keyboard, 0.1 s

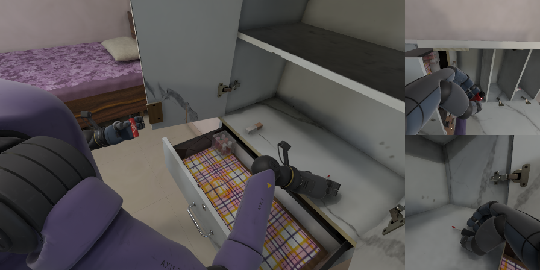R 368 468 314, 63 66 40, 70 -27 -66, 23, tips 21 22 105, 26 61 106, 7 61 106. L -180 358 422, 58 -64 -51, -77 -24 -58, 10, tips 17 -24 105, 26 -50 107, 7 -50 107. Camera 639, 3 68 73, 100 -5 0

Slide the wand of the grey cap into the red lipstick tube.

R> x1 thumb 1 6 0 index 0 -6 0 middle 0 -5 0 L> x10
